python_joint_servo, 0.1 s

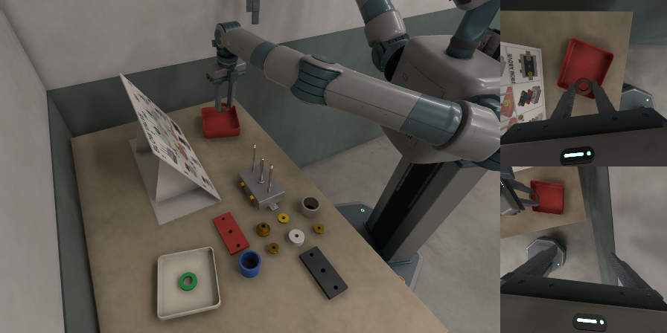R joints -18 131 26 87 128 -94 14, 522 -501 346, 0 0 -100, 0 -100 0, 128. L joints 102 -21 -99 43 104 -82 4, 658 -258 114, 9 -8 -99, -86 -51 -4, 42. Torso joints 630. Base. Camera 705 638 694, -12 -70 -71, -99 15 2
right.servo_j([-0.307, 2.285, 0.448, 1.518, 2.242, -1.642, 0.246])
right.gripper.move(0.128)
left.servo_j([1.776, -0.370, -1.722, 0.757, 1.815, -1.436, 0.072])
left.gripper.move(0.042)
torso.move(0.630)
base.move(0.000, 0.000, 0.000)

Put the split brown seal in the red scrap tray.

left.servo_j([1.715, -0.388, -1.745, 0.743, 1.770, -1.384, 0.079])
left.gripper.move(0.037)
